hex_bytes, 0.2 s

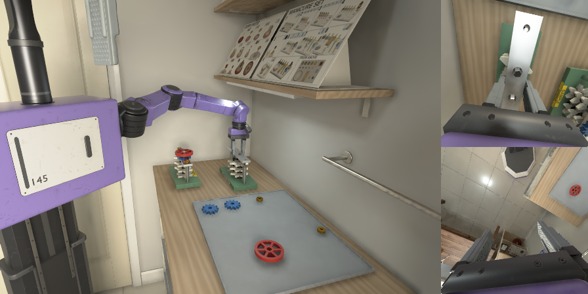R -148 -9 241, 0 100 0, 55 0 84, 94. L 92 419 1234, 0 100 0, -96 0 -27, 40. Base. Camera 572, 0 30 95, 100 -1 0

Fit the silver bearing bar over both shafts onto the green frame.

8008008008008008000007FF7F9839800800800FEB800800800
